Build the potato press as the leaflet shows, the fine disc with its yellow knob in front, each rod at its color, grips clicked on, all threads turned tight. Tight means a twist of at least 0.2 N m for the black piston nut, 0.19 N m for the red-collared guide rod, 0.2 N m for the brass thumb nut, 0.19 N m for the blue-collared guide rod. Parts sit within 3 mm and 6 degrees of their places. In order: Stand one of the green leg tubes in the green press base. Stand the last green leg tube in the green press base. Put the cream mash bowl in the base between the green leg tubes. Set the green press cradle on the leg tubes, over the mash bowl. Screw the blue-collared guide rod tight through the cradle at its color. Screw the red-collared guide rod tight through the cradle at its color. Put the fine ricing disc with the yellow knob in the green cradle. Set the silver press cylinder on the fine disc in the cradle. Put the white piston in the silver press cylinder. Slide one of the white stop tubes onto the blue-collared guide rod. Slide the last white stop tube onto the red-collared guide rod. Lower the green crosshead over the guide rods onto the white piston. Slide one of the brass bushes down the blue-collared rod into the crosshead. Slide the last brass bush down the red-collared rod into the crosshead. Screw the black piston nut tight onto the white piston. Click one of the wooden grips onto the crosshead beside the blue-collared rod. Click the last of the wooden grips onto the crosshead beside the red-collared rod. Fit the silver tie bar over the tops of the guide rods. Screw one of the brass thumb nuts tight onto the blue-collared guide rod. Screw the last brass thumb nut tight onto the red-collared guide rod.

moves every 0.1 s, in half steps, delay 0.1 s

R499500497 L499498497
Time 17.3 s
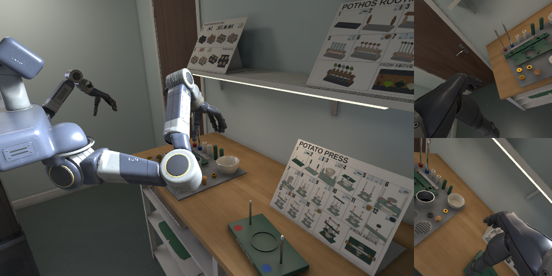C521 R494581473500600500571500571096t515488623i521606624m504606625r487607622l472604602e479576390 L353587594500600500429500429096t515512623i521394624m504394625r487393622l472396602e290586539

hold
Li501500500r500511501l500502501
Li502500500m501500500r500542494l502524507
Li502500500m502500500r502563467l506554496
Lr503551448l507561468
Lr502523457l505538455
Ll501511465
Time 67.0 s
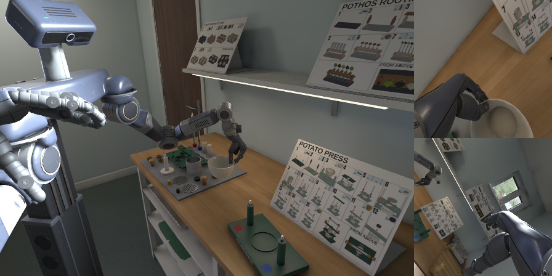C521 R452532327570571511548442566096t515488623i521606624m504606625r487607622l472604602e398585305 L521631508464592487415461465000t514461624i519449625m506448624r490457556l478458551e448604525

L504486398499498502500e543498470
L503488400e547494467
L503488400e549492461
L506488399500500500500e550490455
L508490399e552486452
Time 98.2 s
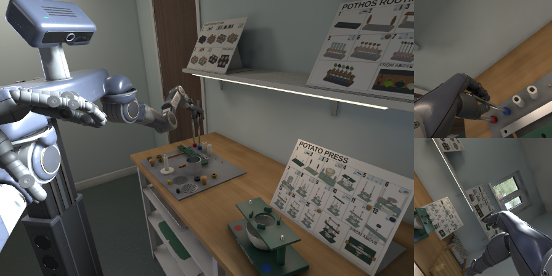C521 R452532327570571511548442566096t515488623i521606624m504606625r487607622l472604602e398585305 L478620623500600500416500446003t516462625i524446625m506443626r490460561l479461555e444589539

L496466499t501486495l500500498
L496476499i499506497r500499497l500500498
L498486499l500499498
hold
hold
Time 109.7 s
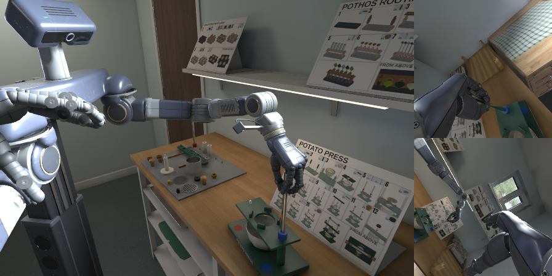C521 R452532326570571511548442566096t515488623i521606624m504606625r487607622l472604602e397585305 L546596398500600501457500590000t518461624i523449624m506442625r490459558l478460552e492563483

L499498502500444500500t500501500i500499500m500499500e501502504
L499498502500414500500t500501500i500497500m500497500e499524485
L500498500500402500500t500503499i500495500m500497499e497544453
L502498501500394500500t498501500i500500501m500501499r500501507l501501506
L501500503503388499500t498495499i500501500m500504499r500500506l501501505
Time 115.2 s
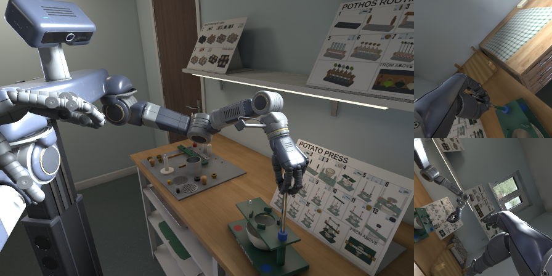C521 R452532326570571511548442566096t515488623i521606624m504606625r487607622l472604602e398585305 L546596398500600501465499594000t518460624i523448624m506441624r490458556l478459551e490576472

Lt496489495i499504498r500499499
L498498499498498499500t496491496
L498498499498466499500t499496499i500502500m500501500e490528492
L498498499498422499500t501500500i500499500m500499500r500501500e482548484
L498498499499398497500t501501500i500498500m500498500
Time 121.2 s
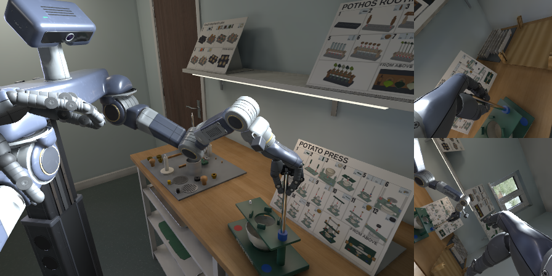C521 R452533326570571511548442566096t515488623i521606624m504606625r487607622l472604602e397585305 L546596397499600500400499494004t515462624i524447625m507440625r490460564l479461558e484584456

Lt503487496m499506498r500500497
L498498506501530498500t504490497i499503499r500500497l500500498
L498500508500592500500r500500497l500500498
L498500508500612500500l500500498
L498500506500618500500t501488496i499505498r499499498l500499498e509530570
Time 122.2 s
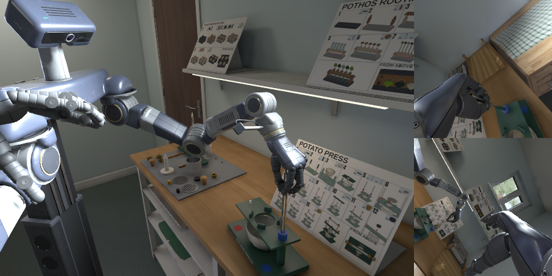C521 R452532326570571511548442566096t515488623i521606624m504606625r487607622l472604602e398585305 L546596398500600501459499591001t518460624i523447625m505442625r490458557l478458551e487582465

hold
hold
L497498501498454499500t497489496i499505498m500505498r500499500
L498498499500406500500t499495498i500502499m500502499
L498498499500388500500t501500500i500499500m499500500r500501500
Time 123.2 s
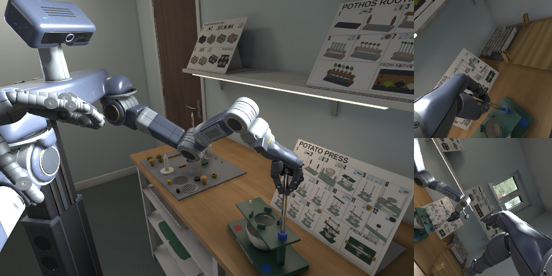C521 R452533326570571511548442566096t515488623i521606624m504606625r487607622l472604602e398585305 L546596397499600500403499477001t514461624i523450624m506439625r490459563l479460557e483581450

L498496506501462498500t502490497i500501500r500500497l501499498
L498498508500550500500m499507497r500500497l501499498
L497500510500598500500i500502499l500499498
L498500508498614499500t501489496i499503499r500500497l500500498e509542576
L498500506498618499500t499488495i498505498m500507497l500500498
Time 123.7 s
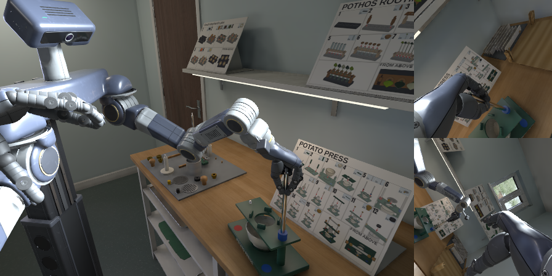C521 R451532327570571511548442566096t515488623i521606624m504606625r487607622l472604602e398585305 L546596398500600501401499515000t518460624i524448625m506441625r491460559l479459554e483586458

L499500504500618500500t498488495r499499498l500499498
L501500504500618500500t497488495i498506497r499499498l500499498
L501498504497616501500t497488496
L499498502496562499500t499494498i499503499m500503499
L499498502496472499500t501500500i500500501m500500501r501501501l500501501
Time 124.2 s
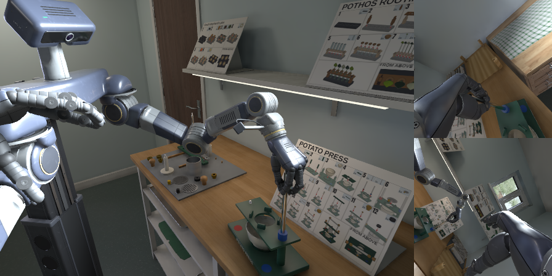C521 R452533326570571511548442566096t515488623i521606624m504606625r487607622l472604602e398585305 L546596398500600502453498588001t517460624i523449624m506441625r490459557l478458551e486583465

L499496502498410499500t500501499i500498500m500498500
L500498500499390497500t500502500i500496500m500497500r500500501
L500498500499384497500t498499500i500499500m500503499r499500509l501502507
L501498503499384497500t498493499i500503500m500506499r499500507
L501498503501384498500t499488496i499508498m500508497r500499502l500500502e498456430
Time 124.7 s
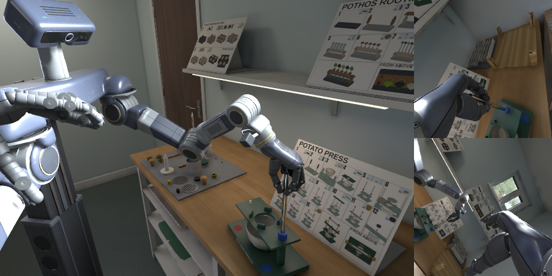C521 R452533326570571511548442566096t515488623i521606624m504606625r487607622l472604602e397585305 L546596397499600500400499510003t516462624i523448625m506440626r490460564l479461558e483585457

L501498503500386500500t501488496i499506498r500500497l501500497
L501496504501422498500t502486495m500508497r500500497l501499497
L498498506501508498500t503487495i499502499m500507497r500500497l501499498
L498500508500580500500t503489497i499501500m500506498l500500498
L497500510500610500500r500499497l500500498
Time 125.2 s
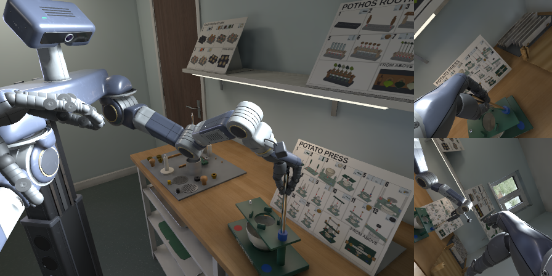C521 R452533326570571511548442566096t515488623i521606624m504606625r487607622l472604602e398585305 L546596397499600501404500473000t516460624i523450624m506440625r490459560l479460554e483579448

L498500508500616500500t501489496i499504499l500500498e507534574
L498500506498618499500t500488495i498506497m500507497r500499498l500499498
L499500504498618499500t499488495r500499498
L499500504498616499500l500499499
L499498502498598499500t499491497i499505499m500505498
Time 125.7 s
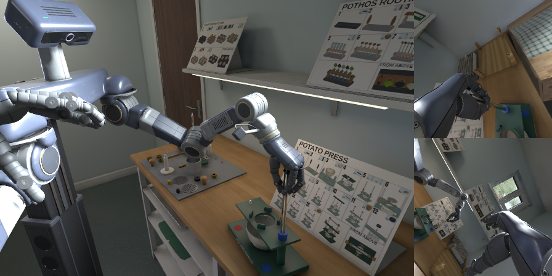C521 R452532326570571511548442566096t515488623i521606624m504606625r487607622l472604602e398585305 L546596398500600502440498580000t518460624i523449625m506441625r490458557l478459552e486585466

L499498502496520499500t500497499i500502500m500502499r500500501
L500498500496436499500t500501500i500499500m500499500l500501501
L498498499498396499500t500502500i500497500m500497500
L498498499500386500500t497501500i500501500m500501500r500502509l501502508
L502498501501384498500t498496499i500502500m500504499r500502508
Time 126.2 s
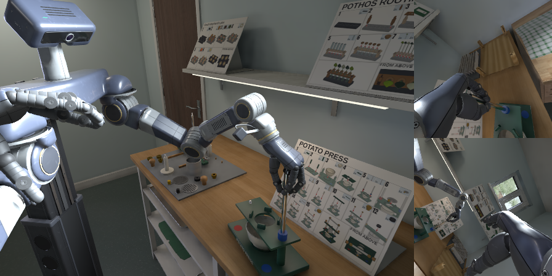C521 R451532326570571511548442566096t515488623i521606624m504606625r487607622l472604602e397585305 L546596398499600501414499551004t517462624i524448625m506438626r490458558l478460552e485587464

L501498503501384498500t499490497i499505499m500507498r500500504l501500503
L501498503501384498500t501485495i498505498m499508497r500500497l500500498e495448427
L501498504501392498500t502488496i499503499m499507497r500500497l501500497
L500498506501464498500t503489496i499502499r500500497l501500498
L498500508500552500500t503488496r500500497l501499498
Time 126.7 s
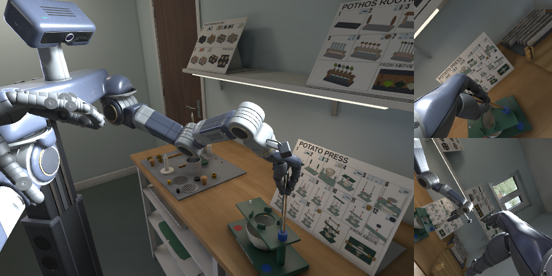C521 R452533325570571511548442566096t515488623i521606624m504606625r487607622l472604602e398585305 L547596397500600501409500459000t515461624i523451625m506440626r491460562l479461556e483577447

L498500508498598499500t502490497l500500498
L498500508498614499500t501489496i499503498r500500497l500500498
L498500506500618500500t500488495i499505497l500500498
L501500504500618500500r499499498
L501500504498616499500t499488496i498506498m501506497l500499499
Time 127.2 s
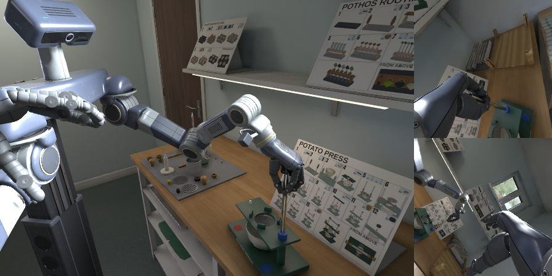C521 R451532327570571511548442566096t515488623i521606624m504606625r487607622l472604602e398585305 L546596398499600502412499547000t517460624i524450624m505441625r491460558l479460553e484587461

L501498504496614499500l500499499
Lt499494498i499503499m500503499
L500498500496474499500t500500499i500500499m499501500r501500500l500501501e498508508
L498498499498410499500t500501500i500498500m499499500l500501501
L498498499499388497500t501502500i500496500m500497500
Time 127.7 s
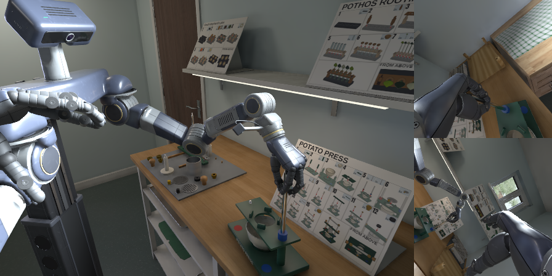C521 R452533326570571511548442566096t515488623i521606624m504606625r487607622l472604602e398585305 L546596398499600501428498569001t517461624i523451624m505440626r491459557l478460553e485586466

L501496498499384497500t499501500i500497501m501501499r499500509l500501507
L502496501499384497500t499495498i499500500m501505498r499500507l501500506
L503496503501384498500t499489496i499504499m500508497r499499503l501499502
L501496503501386498500r500500497l501499497
L498496506501422498500t501492498i500501500m500505499r500500497
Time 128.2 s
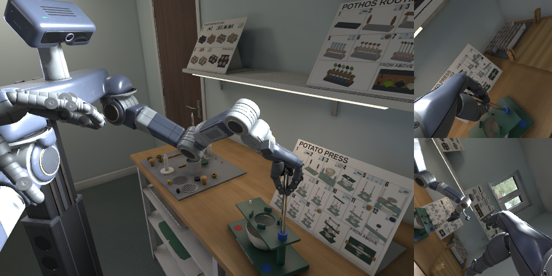C521 R452533326570571511548442566096t515488623i521606624m504606625r487607622l472604602e397585305 L547596397499600500403499477001t515461623i523450624m506440625r490459563l479460557e483582453

L498498508501508498500t502492498r500500497l500500498e504502508
L498500508500580500500m500505498r500500497l500500498e512540565
L497500510497610501500t501491497i499502499m500506497l500500498e510548579
L498500508498618499500t500489496i499504498r500499497l500499498e505538573
L498500506500618500500t498489496i498507497l500499498e505520561
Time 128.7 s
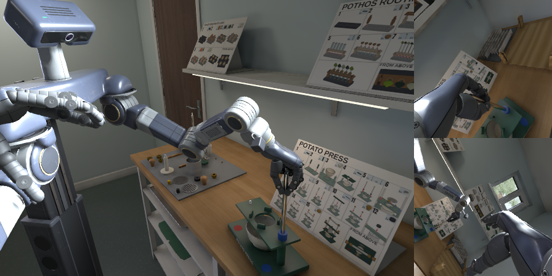C521 R452532327570571511548442566096t515488623i521606624m504606625r487607622l472604602e397585305 L546596398499600501403499526000t519460624i524448625m506442625r490459558l479460553e484586460

L499500504500618500500
L499500504498616499500t497489496r500499499l500499499
L499498504496606499500l500499499
L499498502494566498500
L499498502496524499500
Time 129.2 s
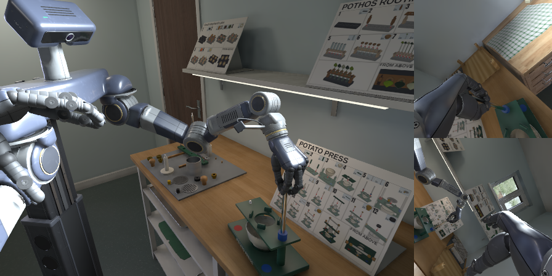C521 R452533326570571511548442566096t515488623i521606624m504606625r487607622l472604602e398585305 L546596398500600501463499593000t518460624i524448625m506442624r490458556l478458551e487582466

hold
hold
L498498499498454499500t497492497i499505498m500504499r500499499e486530491
L498498499500406500500t499497499i500502499m500501499r500499500
L498498499501390498500t501501500i500499500m500499500r500501500
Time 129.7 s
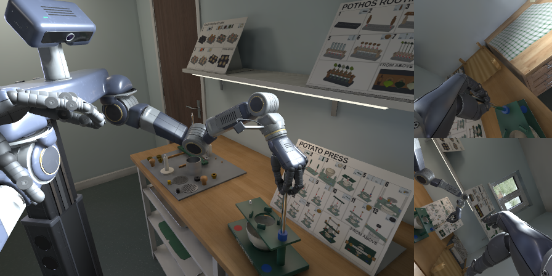C521 R452532326570571511548442566096t515488623i521606624m504606625r487607622l472604602e397585305 L546596398499600501443499582000t517461624i524450624m506441625r490457556l478458551e486584465

L500498500501386498500t498503501i500500501r500503510l501503509
L502496501499384497500t499497499i500499500m500503499l501503508
L501496503501384498500t499491497i499502499m500505498r500500505l501501505
L501498504500384500500t501486495i498504498m500507497r500500497l500499498
L501496504501394498500t501489497i499502499m500506498r500500497l501500497
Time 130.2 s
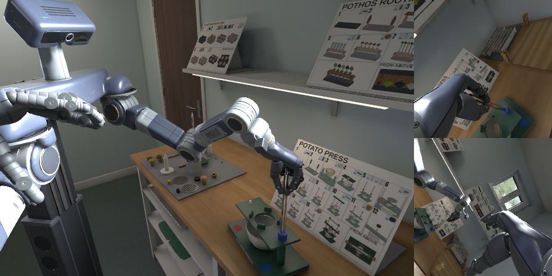C521 R452533326570571511548442566096t515488623i521606624m504606625r487607622l472604602e397585305 L546596397499600500403499477001t515461624i523450624m506440625r490460563l479460557e482582449

L498496506501466498500t501492498i500501500r500500497l501500498
L498500508500554500500t502492497r500500497l500499498
L497500510500602500500l500500498e510550571
L498500508500616500500t501490497i499503499r500500497l500500498e509542576
L498500506498618499500t498489496i498505498m500506497l500499498e508526566
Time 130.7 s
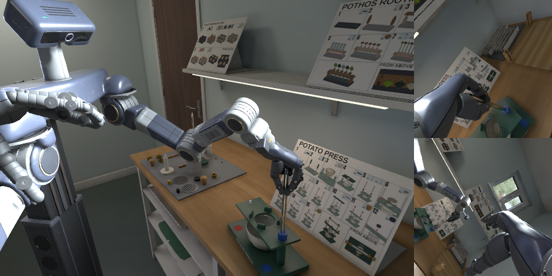C521 R452532326570571511548442566096t515488623i521606624m504606625r487607622l472604602e398585305 L546596397499600501400499507000t518460623i524449625m506441625r491460559l479460554e482585453

L498500506498618499500t497489496r499499498l500499498
L499500504498616499500
L499500504498614499500
L499498504496554499500t499495498i500502499m500503499
L499498502496464499500t501500500i500499500m500499500r501500501
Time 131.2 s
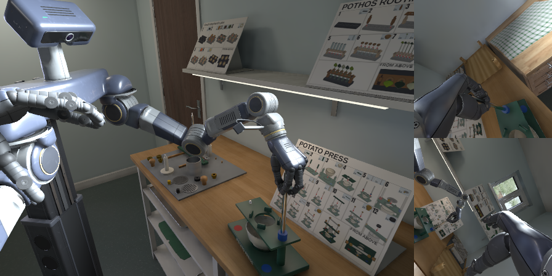C521 R452532326570571511548442566096t515488623i521606624m504606625r487607622l472604602e398585305 L546596398500600502454498589000t518460624i523449625m506441625r490459557l479459552e486584464

L499498502498408499500t500501500i500498500m500498500l500500501
L500498500501388498500t500502500i500496500m500497500
L500498500501384498500t497499500i500498501m500502500r499501508l500502508
L502498501499384497500t498493498i500501500m500505499r499500506l501501506
L501498503501384498500t499488496i499506498m500508497r499499502l501500502
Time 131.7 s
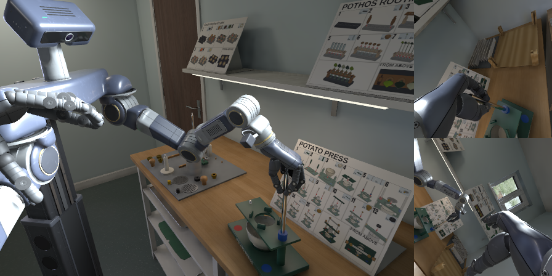C521 R452533326570571511548442566096t515488623i521606624m504606625r487607622l472604602e397585305 L546596397499600500400499507003t516462624i523448625m506439625r490460564l479461558e482586455

L501498504500386500500i499505498m500506497r500500497l501499497
L500496506501432498500t501491497i499502499m500505498r500500497
L498498506501520498500t502491497i500501500r500500497l500500498e506508519
L498500508500588500500m499505498r500499497l500500498
L497500510498614499500t503489496i499502499l500500498
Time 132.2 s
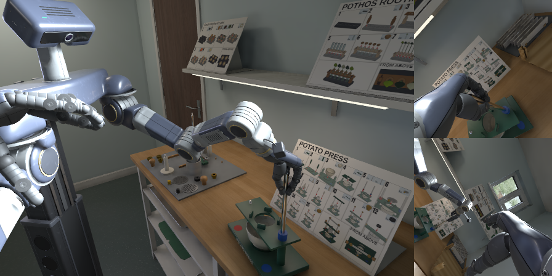C521 R452533326570571511548442566096t515488623i521606624m504606625r487607622l472604602e398585305 L546596397499600501401499487002t517461624i524449625m506440625r490459559l479460554e482583452

L498500508498618499500t501488496i498504498m499505498r500499497l500499498
L499500504500618500500t499488496i498506498l500499498
L499500504498618499500t497490496i498508497r500499498
L499498504496616499500r500499499l500499499
L499498502496586499500t498493498i499504498m501503499
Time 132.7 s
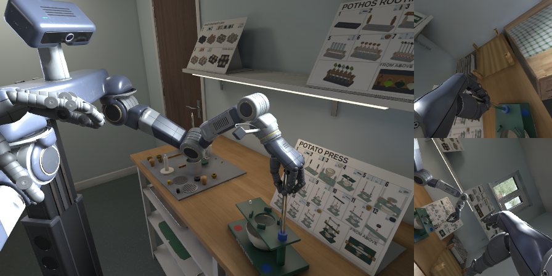C521 R452532326570571511548442566096t515488623i521606624m504606625r487607622l472604602e398585305 L546596398499600502443498582000t519459623i523448625m505441624r490458556l478459552e485586464

L499498502496502499500t500498500i500501500m500501500r500500501l500500501
L498496499499426497500t500501500i500498500m500499500l500501501
L498498499499392497500t500502500i500497501m500497500e487520487
L500498500499384497500t496502500i500502500m501500500r500502509l501502508
L502496501499384497500t497496499i499502500m501503500r500502508l501502507
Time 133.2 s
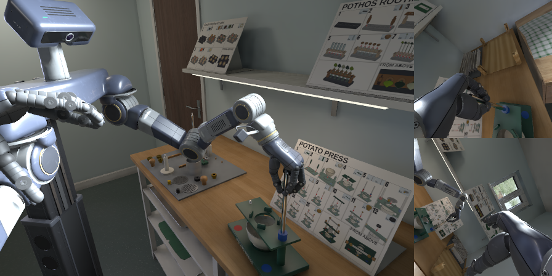C521 R451532326570571511548442566096t515488623i521606624m504606625r487607622l472604602e397585305 L546596398499600501412499547004t519462624i524446625m505439625r490458558l478459553e484588462

L501496503501384498500t498490497i499505498m500506498r500500504l501501503
L499496502501386498500t501485495i498505498m500507497r500500497l501500497
L499496504501404498500t502488496i499503498m500506497r500500497l501500497
L498498506501484498500t502491497i499501499m500505498r500500497l501499498
L498498508500568500500r500500497l500500498e512536554
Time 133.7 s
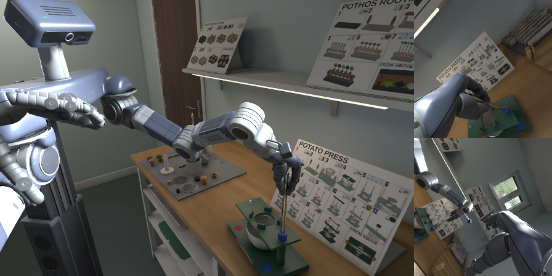C521 R452533325570571511548442566096t515488623i521606624m504606625r487607622l472604602e398585305 L546596397500600501408500461001t515460624i523449624m506439625r490460561l479461556e481580446

L497498510498606499500t502490497i500502500m499506498l500500498e512550578
L498500508498616499500t501489496i499504498m500506497r500500497l500500498e507540574
L498500506500618500500t499488495i498507497m500506497l500499498
L499500504500618500500t497489496r499499498
L499498504498616499500l500499499
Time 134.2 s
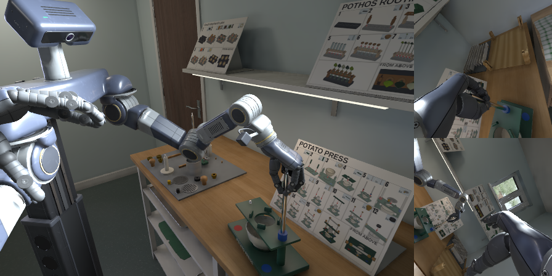C521 R452532326570571511548442566096t515488623i521606624m504606625r487607622l472604602e398585305 L546597398499600502421498561000t519459623i523447625m506441624r490460557l479460552e484587463

L499498504496608499500t497491497i499506498m500505498
L499498502496538499500t499496498i500502499m500502499
L500498500498448499500t501500500i500499500m500499500r501501501l500501500
L498498499498400499500t500501500i500497500m500498500
L498496499499388497500t496502501i500499501m500499501r500501505l501501504
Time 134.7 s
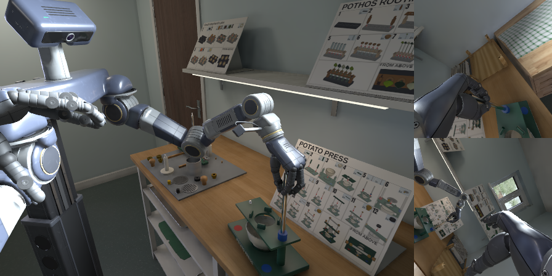C521 R451533326570571511548442566096t515488623i521606624m504606625r487607622l472604602e397585305 L546596398499600501423499564003t519461624i524447625m506439625r491460558l478460552e484588463

L500498500499384497500t496500500m500501500r499500508l501501507
L502498501498384499500t498494498i499503499m500504499r499499506l500500505
L501498503500386500500t500488496i498505498m500506498r500499500l500499500e496450427
L499496502503388499500t501486495i498505498m500506498r500500497
L499496504501448498500t502486495i499505498m500506497r500500497l501499498
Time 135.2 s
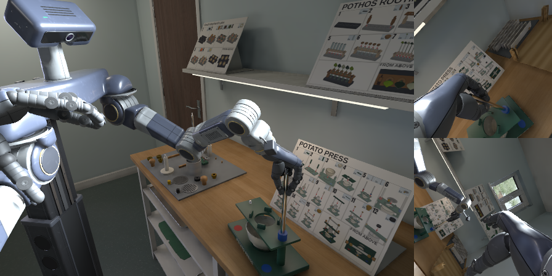C521 R452533326570571511548442566096t515488623i521606624m504606625r487607622l472604602e397585305 L547596397499600500408499461002t514461624i523447625m506440625r490460562l479460556e482579446

L498498506501538498500t502491497i500503499m500504498r500500497l501499498
L497500510500596500500m500506498l500499498
L498500508498614499500t501490497m500505498r500499497l500500498
L498500506498618499500t499489496i499504498m500505497r500499497l500500498e509528570
L499500504500618500500t498488496i498505498m500505498l500499498
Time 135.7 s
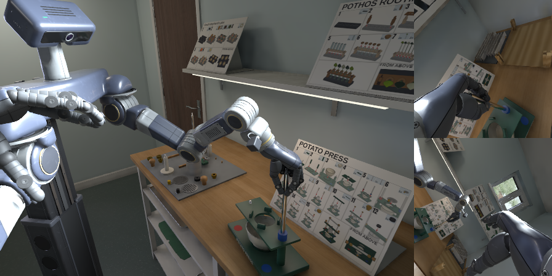C521 R451532327570571511548442566096t515488623i521606624m504606625r487607622l472604602e398585305 L546597398499600501406499534001t518460624i524447625m506441625r490459558l479459553e483587460

L499500504498618499500r500499498l500499498
L499498502498616499500m500506498
L499498502496592499500r500499499
L499498502494546498500
L500498500496514499500
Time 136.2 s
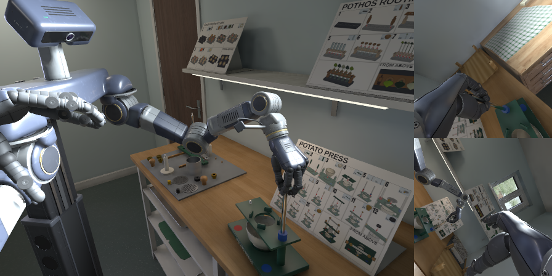C521 R452533326570571511548442566096t515488623i521606624m504606625r487607622l472604602e398585305 L546597398500600501464499593001t517460624i523447625m506441625r490458556l478458551e486582464

hold
hold
L498498499500454500500t498493498i499502499m500503499
L498498499500406500500t500499500i500501500m500501500
L500496500498390499500t501501500i500498500m500499500
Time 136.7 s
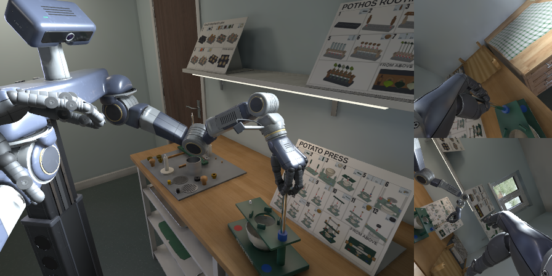C521 R452532326570571511548442566096t515488623i521606624m504606625r487607622l472604602e397585305 L546596398499600501435498576002t515461624i523448625m506440625r490458556l478458551e485586464

L500496500499386497500t499500500i500501501r500502510l501503508
L500498500501384498500t499495498i500499500m500503499r500502509
L502498501501384498500t499489497i499503499m500506498r500501505l500501505
L501496503501386498500t501484495i499505498m500508497r500500497l500499498
L501496504501394498500r500500497
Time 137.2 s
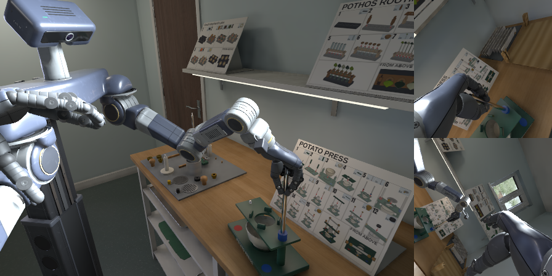C521 R452533326570571511548442566096t515488623i521606624m504606625r487607622l472604602e397585305 L546596397499600500401499488002t514461624i523449624m506439626r490460564l479461558e483585454

L500498506501464498500t503485495m500509497r500500497
L498500508501554498500t503489496i499502499m500507497r500500497l501499498e510530545
L498500508498602499500l501499498e514550580
L499500508497616501500t501487496i499503499m499508497r500499497l500499498
L500500506500618500500t500486495i499505498l500500498
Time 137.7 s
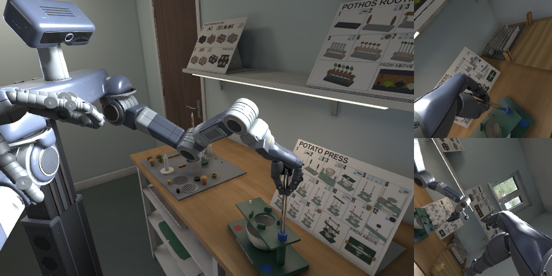C521 R452532327570571511548442566096t515488623i521606624m504606625r487607622l472604602e398585305 L546596398499600500402499517001t518460624i524448625m506441625r490459559l479459554e483586458

L499500504500618500500i498506497r499499498l500500498
L499500504498618499500t498486494m500506497l500499498
L499500504496614499500t498487495
L499498502496554499500t499494498i500503499m500503499l501500500
L500498500496464499500t500500501i501500500m500500501r501500501l500501501
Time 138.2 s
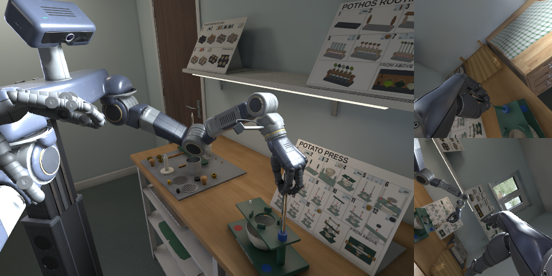C521 R452532326570571511548442566096t515488623i521606624m504606625r487607622l472604602e398585305 L546596398499600502453498588000t518460624i523448625m505441625r490459557l478458551e486584464

L498498499499408497500t500502500i500498500m500498500
L498498499499388497500t500502500i500496501m500497500
L500498500499384497500t498495499i499499501m501503499r499501508l501502507
L502496501498384499500t498489497i499503499m501506498r499501507l501502506e498472442
L501496503500386500500t499484495i498507498m500509497r499500502l500500502
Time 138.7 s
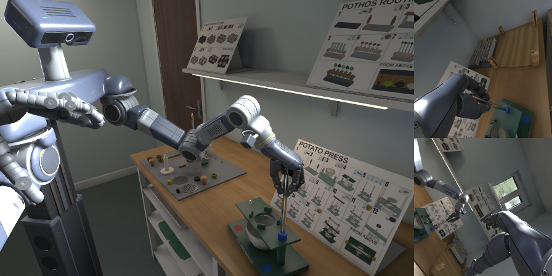C521 R452533326570571511548442566096t515488623i521606624m504606625r487607622l472604602e397585305 L546596397499600500400499507003t516461625i524446625m506440626r490460563l479461557e483585456

L501496503501388498500t501482493m500509496r500500497l501500497
L499496504501430498500t502485495i499504499m500508497r500500497l501499497
L498498506501520498500t503487496i500502499m500507497r500500497l501499498
L498500508500588500500r500499497l500500498
L498500508500612500500t503486495l500500498e508546578
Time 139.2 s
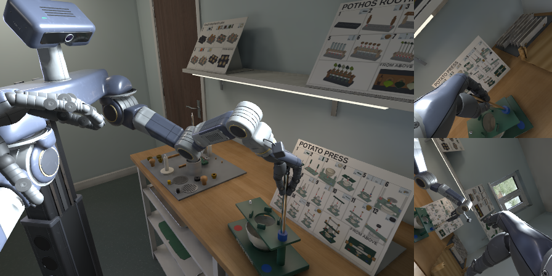C521 R452533326570571511548442566096t515488623i521606624m504606625r487607622l472604602e398585305 L546596397499600500401499487002t517460625i524446625m506441625r490459559l479460554e482584452

L498500506500618500500t500485495i498505498r500499497l500500498e508530572
L499500504498618499500t498485494i498508497m500506497
L499500502498618499500t497485494r500499498l500499499
L499500502498616499500r500499499l500499499
L497498501496586499500t498490496i498505498m500504498
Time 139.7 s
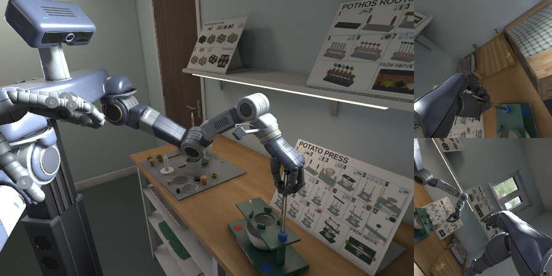C521 R452532326570571511548442566096t515488623i521606624m504606625r487607622l472604602e398585305 L546597398500600502443498582000t520459625i525446625m506442625r490458556l478459552e485585465

L498498499496500499500t499498500i499501500m500501500r500500501l500501500
L496498499498424499500t500501500i500498500m500499500l500501501
L496498499500392500500t500502500i500496500m500497500
L498498499500384500500t496497499i500504500m500501500r500502509l501501508
L500496500499382497500t496492498i499505499m500504499r500502508l501501507
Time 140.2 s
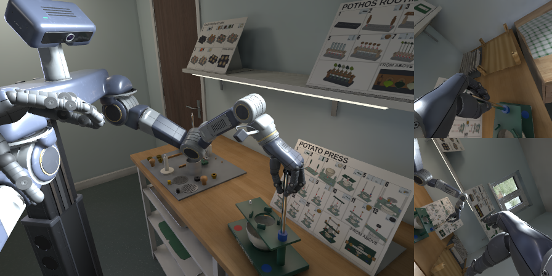C521 R451532326570571511548442566096t515488623i521606624m504606625r487607622l472604602e397585305 L546597398499600501412499548006t519462625i524444625m506439625r490458558l478460552e484588463

L500496500499382497500t498486496i498507498m500507498r500500504l501500503e497462434
L501496503501384498500t501482493i498505497m500508496r500500497l501500497
L501496504503402499500t503482493r500500497l501500497
L498498506501482498500m499509496r500500497l501500498
L498498506501568498500t504484494r500500497l500500498
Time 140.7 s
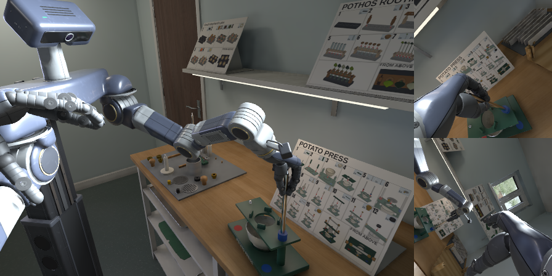C521 R452533325570571511548442566096t515488623i521606624m504606625r487607622l472604602e398585305 L546597397499600500408499461001t515459624i524448624m506439626r490460561l479461555e482579446

L499498508500608500500l500500498
L499498508498616499500r500499497l500500498e509536575
L498498506498618499500e510520566
L499498504498620499500t497485494i498506498m500505497l500499498
L499498502498618499500i498507498r499499498
